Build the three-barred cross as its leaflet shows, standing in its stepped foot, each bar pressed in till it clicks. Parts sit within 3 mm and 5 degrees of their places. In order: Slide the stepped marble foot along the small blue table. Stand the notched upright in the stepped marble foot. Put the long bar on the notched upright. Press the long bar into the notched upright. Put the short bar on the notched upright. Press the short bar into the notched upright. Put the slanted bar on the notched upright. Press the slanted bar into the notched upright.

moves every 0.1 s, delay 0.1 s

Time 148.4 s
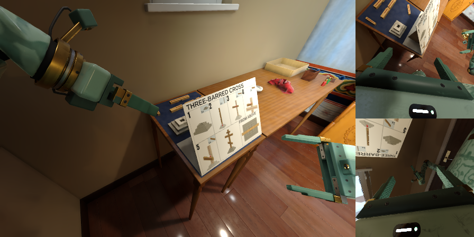C541 R567572294404506526479542412110e608603217 L478544312552573544574487434110e390545290

hold
R500492504498501500500 L495499504501499500500
R500479510496503499500 L488499511501497500500
R499470518492504497500 L480499519502495501500
R500465524489506496500 L473499527503494501500
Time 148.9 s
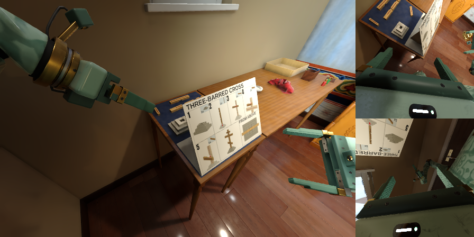C541 R567566297404509528477539411110e609602221 L475544316551573546576488436110e389546289

R501465529488507495500 L470499533503494501500
R502468532489506494500 L469499536502494501500
R502475534490505492500e521466538 L472500536502495500500
R503482534492505491500 L477501534502496500500
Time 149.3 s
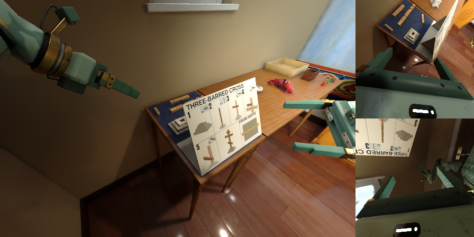C541 R568552310408523533473525407110e620591237 L462544330545572552581491442110e384550284

R502489532494504492500 L482502530502497501500
R502495529496504493500 L488502526501498501500
R501499521498503495500 L493501518501498500500
R501500509499502497500 L497500507
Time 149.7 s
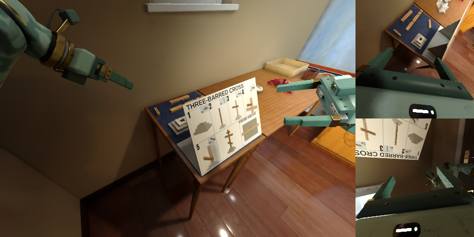C541 R568549323413536535471520406110e625578250 L455545343543572555583492445110e385553284

hold
hold
R500500500
L500500500
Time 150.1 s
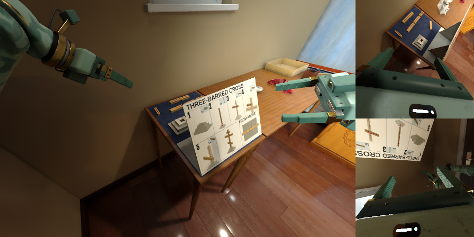C541 R568549324414538535470520407110e626576251 L455545344543571556584492446110e385554284

hold
R499499500
hold
hold
hold
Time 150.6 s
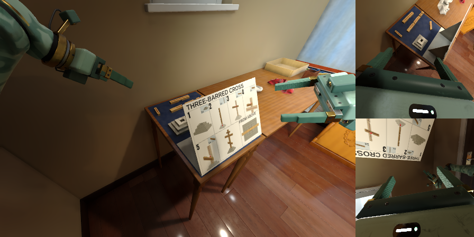C541 R568549324414538535470520407110e626576252 L455545344543571556584492446110e385554284

hold
B500498502
B499494507
B499489511
R501500499 B498485515
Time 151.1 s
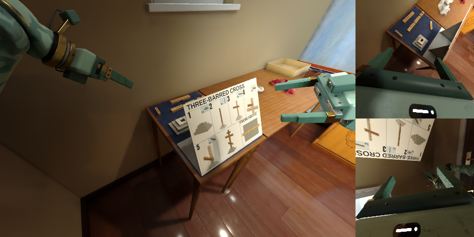C541 R568549324414538535470520407110e625576251 L455545344543571556584492446110e385554285

B498482520
B498478524
B497474528
B497470532
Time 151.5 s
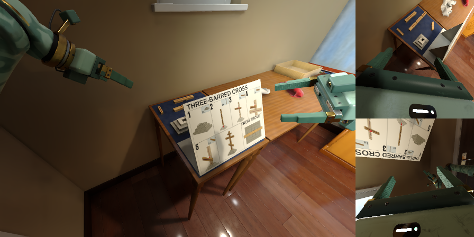C541 R568549324414538535470520407110e625576250 L455545344543571556584492446110e385554286

B497466535
B496462539
B496460543
B496457546
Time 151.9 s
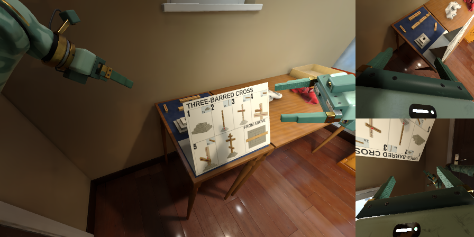C541 R568549324414538535470520407110e624576250 L455545344543571556584492446110e384554287

B496453549
B496451551
B496448554
B496447556
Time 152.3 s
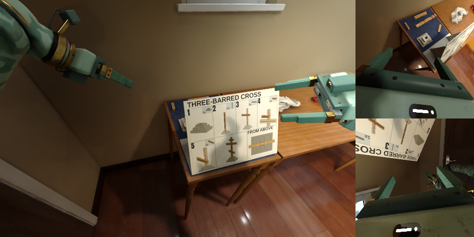C541 R568549324414538535470520407110e624576250 L455545344543571556584492446110e384554287

B496445559
B496443560
B496442561
B496440563
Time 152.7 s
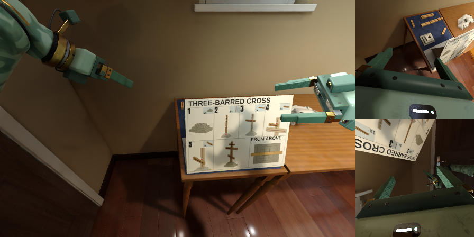C541 R568549324414538535470520407110e624576249 L455545344543571556584492446110e384554288

B496439564
B496440564
B495440564
B495439564
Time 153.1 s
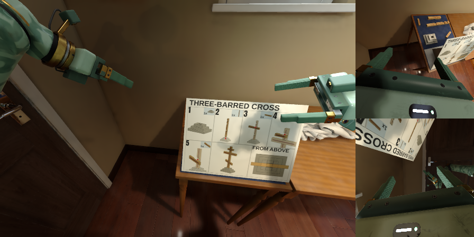C541 R568549324414538535470520407110e623576249 L455545344543571556584492446110e384554288

B496439563
B496440563
B496442561
B496443560
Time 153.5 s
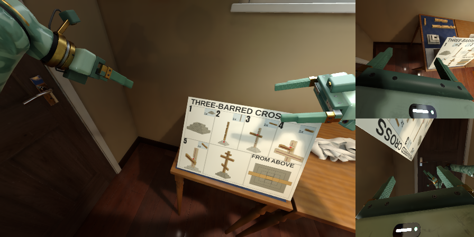C541 R568549324414538535470520407110e623576249 L455545344543571556584492446110e384554288

B496445559
B496446557
B496448555
B496450552
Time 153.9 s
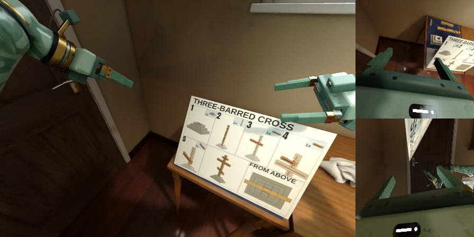C541 R568549324414538535470520407110e624576250 L455545344543571556584492446110e384554287

B496453549
B496456547
B496459544
B497462540
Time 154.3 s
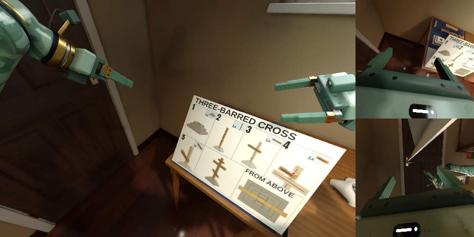C541 R568549324414538535470520407110e624576250 L455545344543571556584492446110e384554287

B497465537
B497469533
B497473528
B497477524
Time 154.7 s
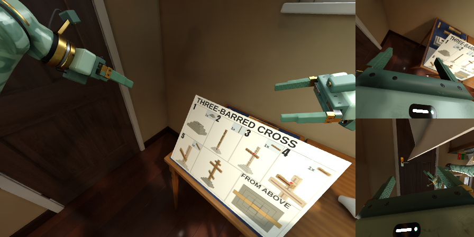C541 R568549324414538535470520407110e624576251 L455545344543571556584492446110e384554286

B498480521
B499484517
B499489512
B499493507
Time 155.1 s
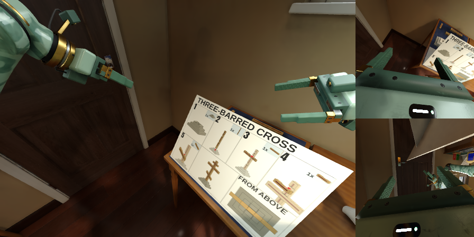C541 R568549324414538535470520407110e625576251 L455545344543571556584493446110e385554285

hold
hold
hold
R499505515499502496500
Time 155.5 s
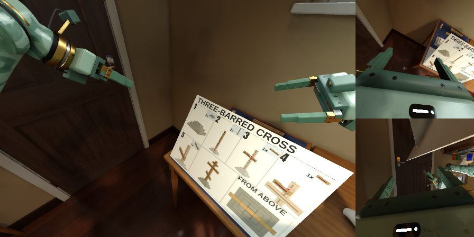C541 R568549324414538535470520407110e626576252 L455545344543571556584492446110e385554284

R499513530497503492500
R498523537497505490500
R497531538497507490500
R496538536497508491500
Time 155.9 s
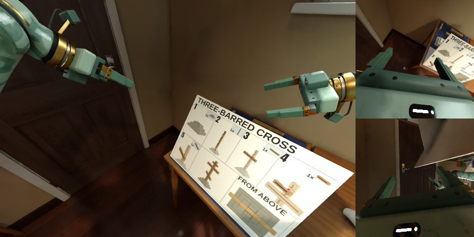C541 R567556337421548538468520408110e625572258 L455545344543571556584492446110e385554284

R495542532497509493500e487511512
R494544528496511495500e485517508
R493546525496512496500
R491547522495512498500
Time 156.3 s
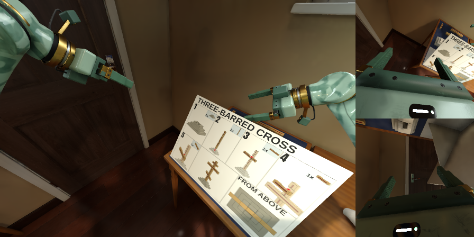C541 R565574351432558545457518412110e619576264 L455545344543571556584492446110e385554284

R491548520494513499474
R491547518494514500500
R491545516494514500500
R491541513493513501500
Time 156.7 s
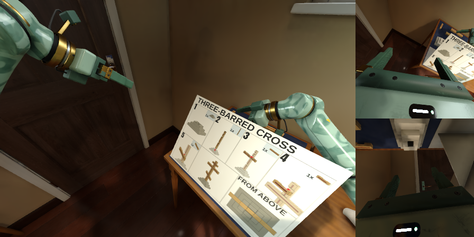C541 R561595359441563551441511420084e613584265 L455545344543571556584492446110e385554284

R492537510493512502500e482518502
R493531507494510502500e483516501
R494524505495509502500
R497515503
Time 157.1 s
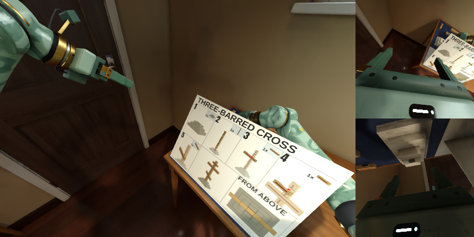C541 R558609364448566554429501430084e605591266 L455545344543571556584492446110e385554284

R499507501
hold
R500501500
hold
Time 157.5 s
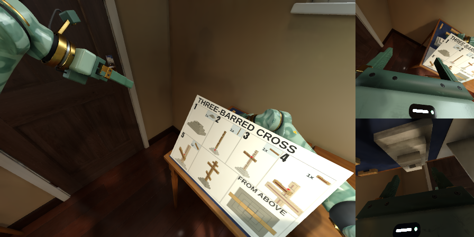C541 R557613364449567555427500432084e603592266 L455545344543571556584492446110e385554284

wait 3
R500499499
R500498499
hold
R500499499
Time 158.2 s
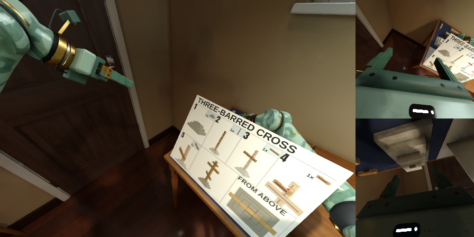C541 R557612364449567555427500432084e603593266 L455545344543571556584492446110e385554284

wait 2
R500508501
R499516502
R498516502500501501500
R499511501
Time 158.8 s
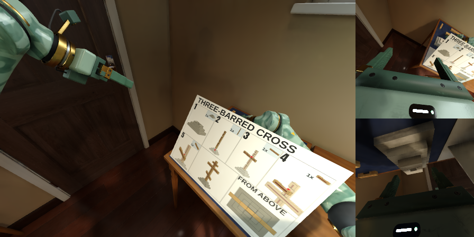C541 R557616365449567555427500432084e602594266 L455545344543571556584492446110e385554284

R500505500
R500501500
hold
R500500500500500500460
